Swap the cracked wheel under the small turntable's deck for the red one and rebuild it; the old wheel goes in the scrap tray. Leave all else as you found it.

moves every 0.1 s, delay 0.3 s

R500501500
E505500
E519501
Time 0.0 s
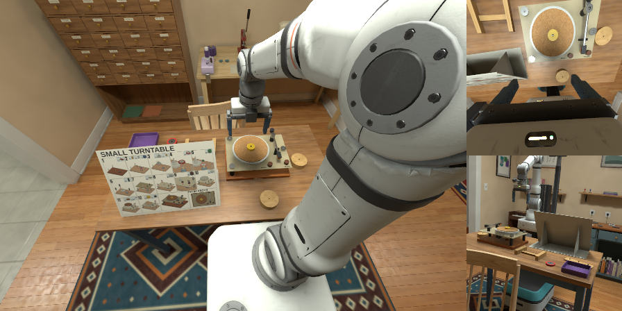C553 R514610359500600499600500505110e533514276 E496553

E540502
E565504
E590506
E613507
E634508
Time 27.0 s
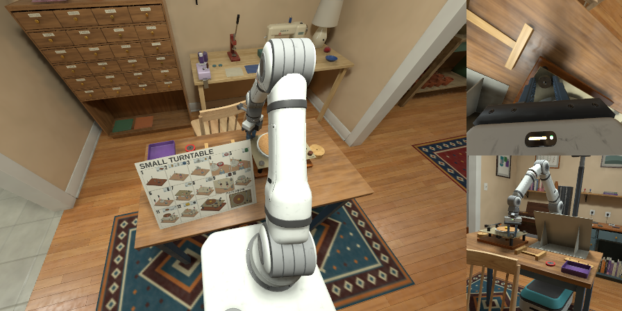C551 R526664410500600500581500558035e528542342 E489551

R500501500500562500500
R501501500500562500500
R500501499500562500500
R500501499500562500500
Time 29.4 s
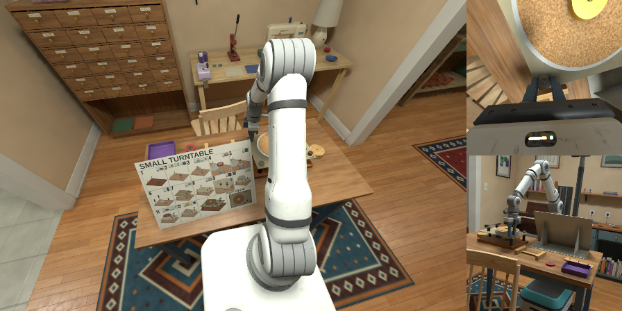C551 R526664410500600500506500400025e528542342 E489551

R499500498500437500500
R500500498500437500500
R500500498499437500500
R500500498499437500500
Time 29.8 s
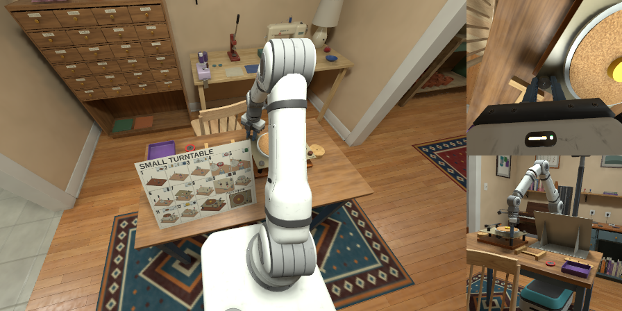C551 R526664410500600500588500452025e528542342 E489551

R500500498500437499500
R500500498500437499500
R500500498500437500500
R500500498500437500500
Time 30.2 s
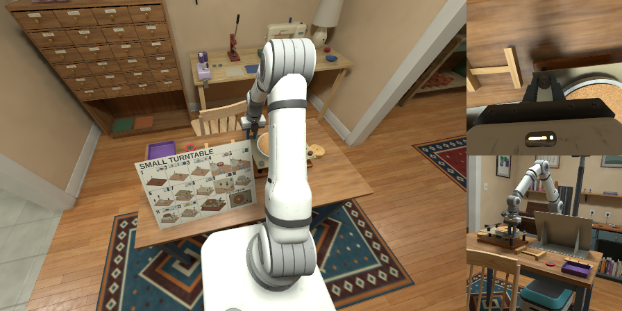C551 R526664410500600500592501539025e528542342 E489551

R501500498500437499500
R501500498500437499500
R501500498500437500500
R501500499500450500500
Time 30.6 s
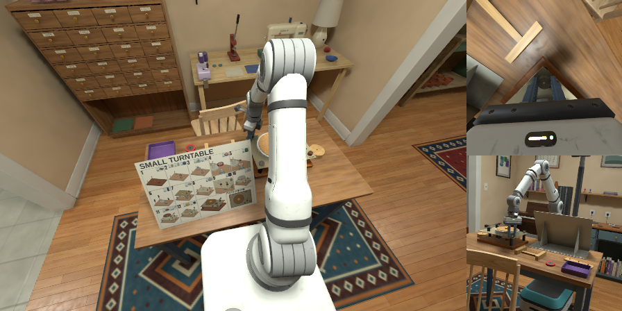C551 R525664410499600500527500596025e528542342 E489551

R501500499500474500500
hold
hold
hold
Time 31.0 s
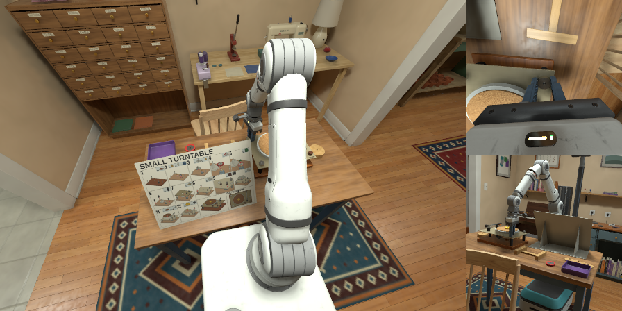C551 R526664410500600499453500588025e528542342 E489551

R501501499500499500510
hold
hold
hold
R500500500
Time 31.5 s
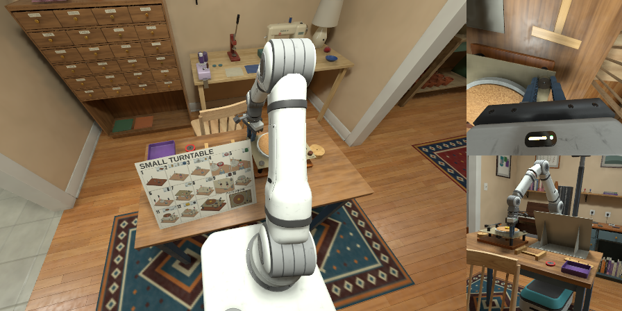C551 R526664410499600499450500587025e528542342 E489551

hold
R500501500500513500500
R500501500500536500500
R500501500500553500500
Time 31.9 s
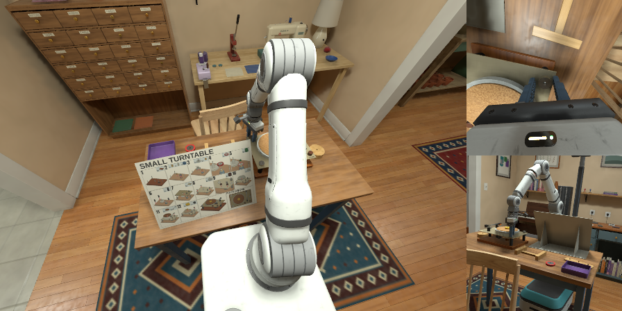C551 R526664410499600499450500587035e528542342 E489551

R500501500500558500500
R500501499500559500500
R500501499500559500500
R500501500500559500500
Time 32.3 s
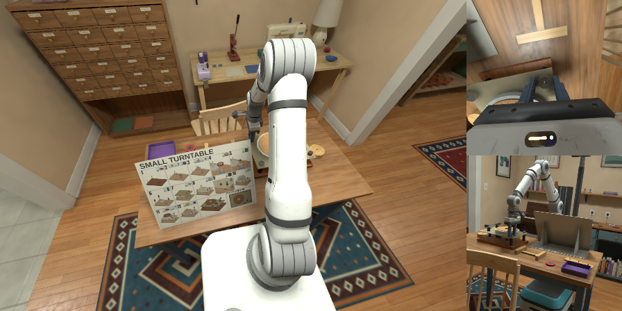C551 R526664410500600500513500599035e528542342 E489551

R500501500500559500500
R500501500499560500500
R500501500500560500500
R500501500500559500500
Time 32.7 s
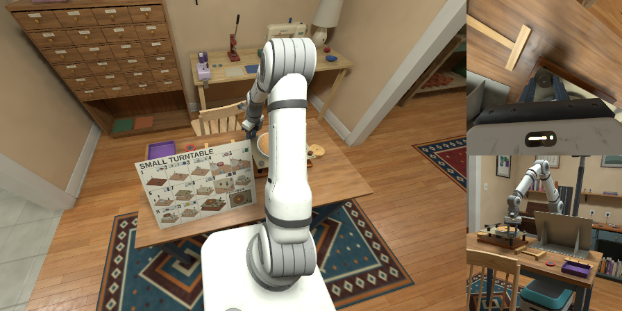C551 R526664410500600500583500556035e528542342 E489551

R500501500500559500500
R500501500500559501500
R500501500500559500500
R500500499500559500500
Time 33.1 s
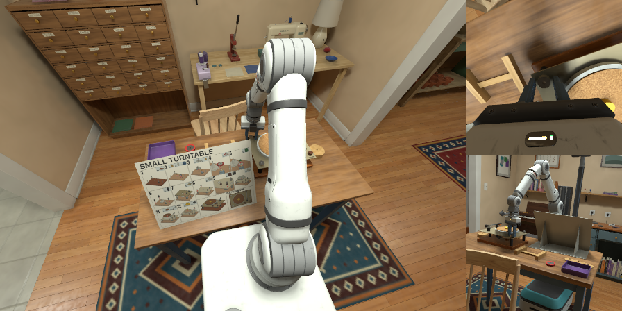C551 R526664410500600499596500473035e528542342 E489551

R499501500500559500500
R500501500500560500500
R500501500500560500500
R500501500500559500500
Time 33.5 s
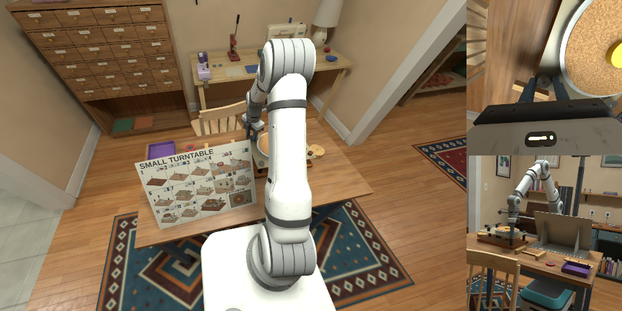C551 R526664410500600499543499410035e528542342 E489551

R500501500500559500500
R500501500500559500500
R500501500501559500500
R500501499501546500482
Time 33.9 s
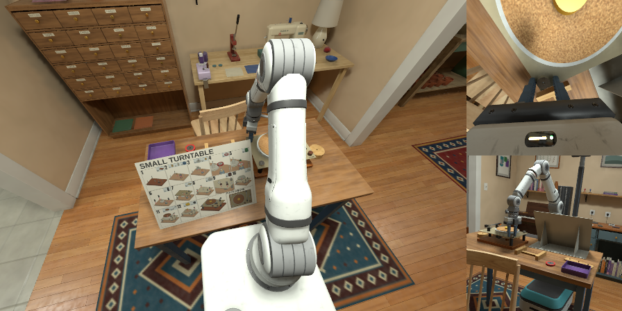C551 R526664410500600499460499408035e528542342 E489551

R500501499500524500500
hold
hold
hold
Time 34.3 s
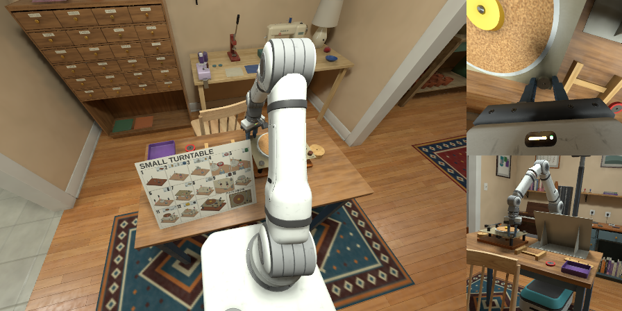C551 R526664410500600500413500450026e528542342 E489551

hold
R499501500500486500490
R499500500500462500500
R499500500500444500500
R499500499500438500500
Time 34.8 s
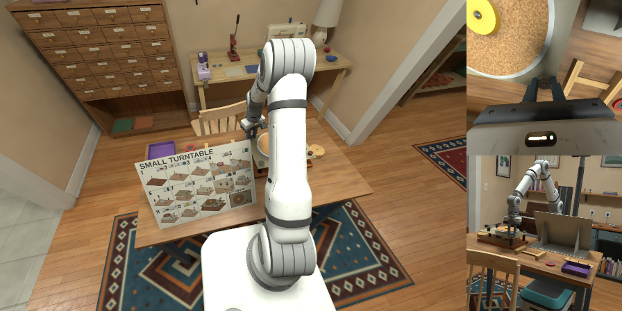C551 R526664410500600500416500445025e528542342 E489551

R499500499500437500500
R499500499500437500500
R499500499500436500500
R499500498500436500500
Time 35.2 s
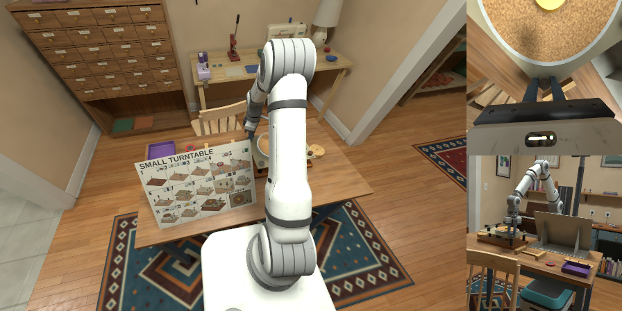C551 R526664410500600500484500401025e528542342 E489551

R499500498500437500500
R499500498500437500500
R499500498500436500500
R499500497500436500500
